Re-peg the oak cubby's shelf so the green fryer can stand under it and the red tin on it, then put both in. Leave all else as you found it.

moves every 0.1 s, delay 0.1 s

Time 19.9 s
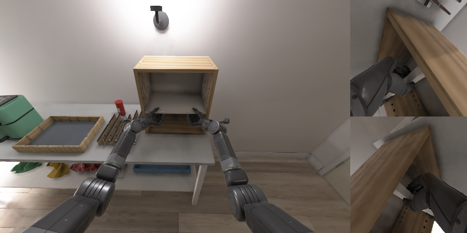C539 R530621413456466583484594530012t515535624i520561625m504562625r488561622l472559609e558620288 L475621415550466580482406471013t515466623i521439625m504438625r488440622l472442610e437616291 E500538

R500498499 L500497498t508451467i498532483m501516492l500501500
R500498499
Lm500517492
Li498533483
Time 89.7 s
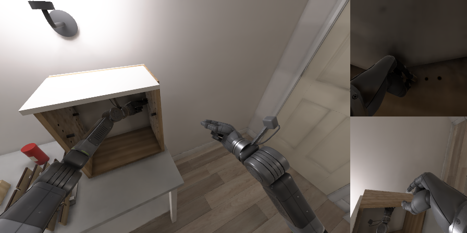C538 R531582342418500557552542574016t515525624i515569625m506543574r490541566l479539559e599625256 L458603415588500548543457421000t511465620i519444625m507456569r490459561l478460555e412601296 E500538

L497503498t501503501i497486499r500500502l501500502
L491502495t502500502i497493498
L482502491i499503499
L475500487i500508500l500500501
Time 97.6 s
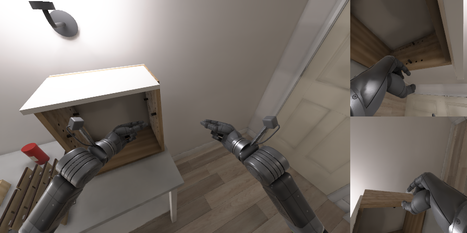C538 R531582342418500557552542574016t515525624i515569625m506543574r490541566l479539559e599625257 L470583341583500555550458425016t515475624i515432626m507457574r490460566l478461559e401625255 E500538

hold
hold
B499500501
B494500509
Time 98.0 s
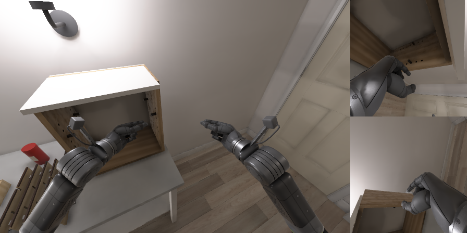C538 R531582342418500557552542574016t515525624i515569625m506543574r490541566l479539559e599625257 L470583342583500555550458425016t515475624i515432626m507457574r490460566l478461559e401625255 E500538

B484499523
B471498540
L500497494501500500500 B461496553
B453495564
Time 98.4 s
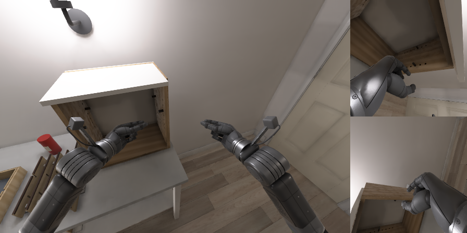C539 R531583341418500557551543574016t515525624i515569625m506543574r490541566l479539559e599625254 L470583340583501555550457425016t515475624i515432626m507457574r490460566l478461559e402624257 E500538

B448494571
B446494573
B448494571
B455495563
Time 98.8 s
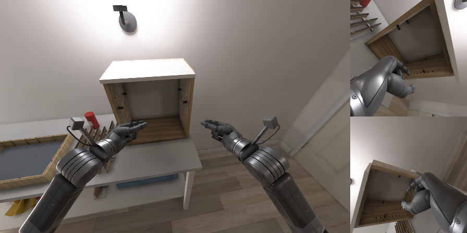C538 R531582342418500557552542574016t515525624i515569625m506543574r490541566l479539559e600625258 L470583342583500555550458424016t515475624i515432626m507457574r490460566l478461559e402625261 E500538

B461495554
B471497541
B482498525
hold
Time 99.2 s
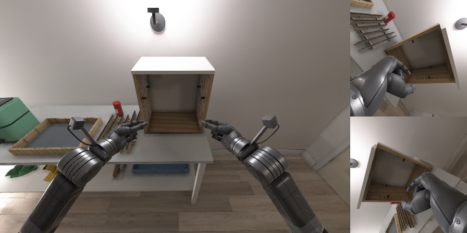C538 R531582343418500557552542575016t515525624i515569625m506543574r490541566l479539559e599625259 L470583342583500555550458424016t515475624i515432626m507457574r490460566l478461559e401625259 E500538

hold
hold
hold
hold
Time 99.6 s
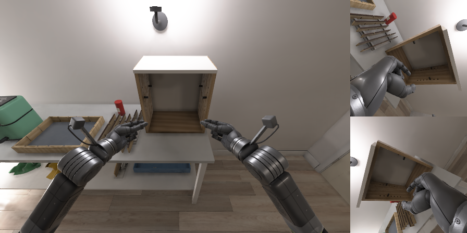C539 R531583342418500557552543574016t515525624i515569625m506543574r490541566l479539559e599625256 L470583342583500555550458425016t515475624i515432626m507457574r490460566l478461559e401625255 E500538

hold
hold
hold
hold
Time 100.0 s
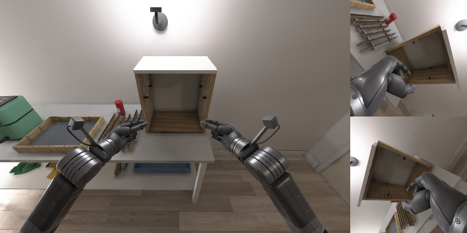C538 R531582342418500557552542574016t515525624i515569625m506543574r490541566l479539559e599625257 L470583342583500555550458424016t515475624i515432626m507457574r490460566l478461559e401625256 E500538

Li500499500
Lt500507501i500491501m499500508r500501503l501501501
Lt500519502i501479502m498492528r500502518l501503511
Lt500531501i501470500m497465546r497479547l500495533
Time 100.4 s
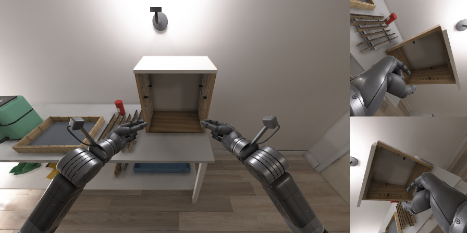C538 R531582342418500557552542574016t515525624i515569625m506543574r490541566l479539559e599625257 L470583342583500555550458424022t515478625i515426626m506457579r490461568l479461560e401625255 E500538

Lt500530498i504474498m497443541r496445552l496465547
Li506484497m499453523r496433533l491437532
Lm501471503r500457509l492444510
Li502497499m501487499r501480498l498470495
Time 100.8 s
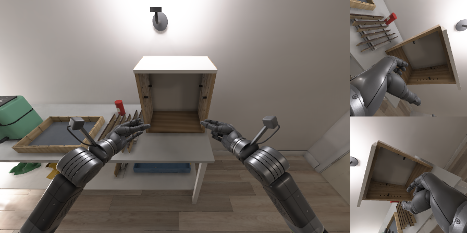C538 R531582342418500557552542574016t515525624i515569625m506543574r490541566l479539559e599625257 L470583342583500555550458424096t515510624i520396625m503404627r486405623l473416610e401625255 E500538

Lr501493499l500488494
Rt500499500i500501500 Lm500496500
Rt500493501i501508502m499501508r500499503l500499501
Rt500481502i500521502m498508528r499500521l501497511
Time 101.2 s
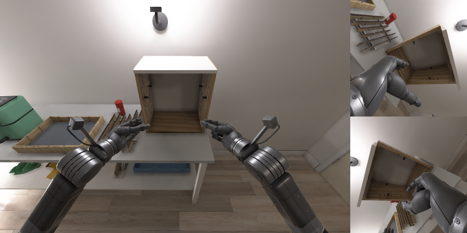C538 R531582342418500557552542574016t515525624i515570625m506543574r490541566l479539559e599625257 L470583342583500555550458424096t515512623i521397625m504394625r487393622l472398603e401625255 E500538

Rt500470500i502529500m498535546r497520547l500505533 Ll500498499
Rt501470497i504527497m497557540r497548551l496534547
Ri506517497m499547523r498560533l491563532
Rm501529504r500547509l492556510
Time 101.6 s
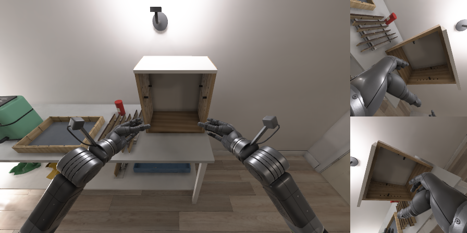C538 R531582342418500557552542574085t515494624i518602625m503586624r487570620l477556604e599625257 L470583342583500555550458424096t515512623i521397625m504394625r487393622l472396602e401625255 E500538

Rm501513499r501521499l498531495
Rr500510498l501510495
Rm500504500l501506497
R500499500t500509502i500497501m500496501r500499499l500499501 L500499501t500498501i500502501m500503500r500503500l500502501
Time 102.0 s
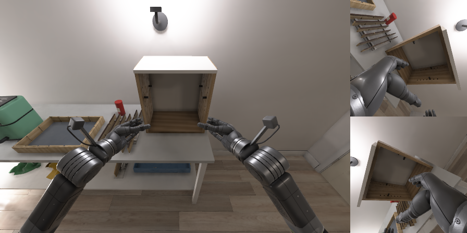C538 R531582342418500557552542574096t515488623i521605624m504606625r488605622l473601604e599625257 L470583342583500555550458424096t515512623i521397625m504394625r487393622l472396602e401625255 E500538

R500496504498501503500t500515501i500492501m500489500r500491500l500495503 L500496504498499497500t500493501i500508500m500509500r500508500l500506503
R499493509496501507500t500517501i500488501m500488500r500488500l500491504 L501493509496499493500t500489501i500511500m500512500r500511500l500508504
R499489515494502512500t500513500m500489500r500488500l500491504 L502488514494498488500t500487501i500510500m500512500r500511500
R499486519493503515500t499511500i500495498m500488500r500489500l500490502 L503486519492497485500i500510500m500512500r500511500l500505502
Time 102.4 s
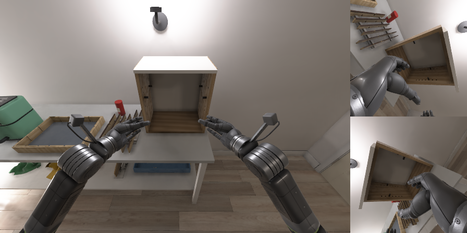C538 R530581344418497558550548572075t516504624i521594627m504595625r488596622l473593608e597626259 L470581344583497556548453426084t514504624i521407625m504404625r487403622l472402606e403625258 E500538

R500483522491504518500t499506500i500494499m500488500r500488500l500494501 L503483523491496482500i500512500m500512500r500511500l501507503
R499482524490504519500t500505500i500490500m500495500r500495500l500497500 L503481525490496481500t500497498m500510500r500511500l501511503
R499480524490504520500i500495500m500495500r500495500l499501499e476495530 L503480525490496480500t500492499i500504500m500505500r500505500l500510502
R498480524490504520500i500496500r500497500l499503498 L503479525489496480500t500494500m500501500r500504500e526494531
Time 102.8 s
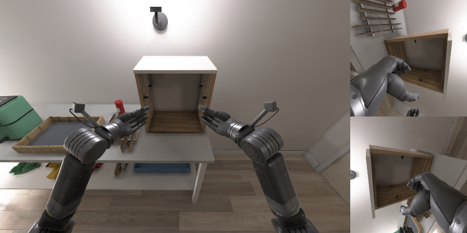C538 R530574353424485563539567563057t515512624i521585626m504583625r488584622l474583611e588626269 L471574353577485562538433436062t515495625i521419625m504418625r487416622l473413609e412626268 E500538

R499480524490504520500t500500501i500500499m500499500l499502498e470493528 L504480524489496480500t500495500i500504500m500503500l500502500e530494530
R499479524489504521500t500509500i500495500m500498500l499501498e464493528 L504479524490496480500t500499500i500501500m500501500e535493529
R498480523489503520500t499500500i500498500m500499500l499505498e466491527 L504480524490496480500t500497500i500502500m500501500
R498479523490504520500t500506499i500496500m500497499l500500499e470487526 L504479524489496480500t501486499i500505499m500503499
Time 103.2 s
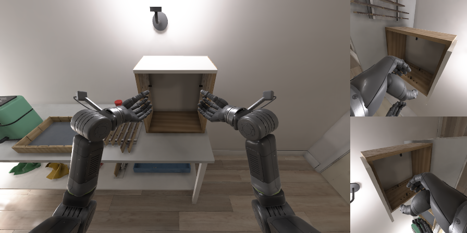C538 R530565363433474570520584550049t515517625i521582625m504581625r488581622l473583609e576623280 L473566363568474568520416449054t515489624i521421626m504420625r487419622l473417610e424623280 E500538

R498479524490504520500t500496500i500499500m500500499 L503479524489496480500t500498500i500499500m500499500
R498480523490504520500m500501500l500497500 L504479523490496480500m500499500
R498481520491504519500 L503480521491496481500
R499483517492503516500e474485517 L503482518491496484500e529485518
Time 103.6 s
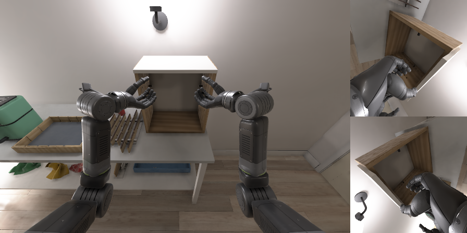C539 R530558373445468577498593537051t515515625i521580625m504580625r488581622l473583609e565618290 L474557373556467576497407462050t515485624i521421626m504420625r487419622l473417610e436618290 E500538

R499486514493502513500e478487513 L502486514493497487500
R499489510495502509500 L503489510495498491500
L501494505
L500497501499499498500
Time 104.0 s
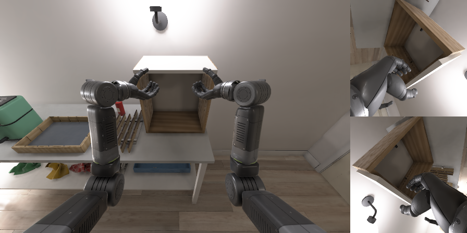C539 R530553379453466582484594530052t515514625i521580625m504581625r488581622l472583609e557612295 L474553379548466581483406471052t515487624i521420626m504420625r487419622l473417610e445612295 E500538

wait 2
R500498499
hold
R500499499500500501500
L500499498
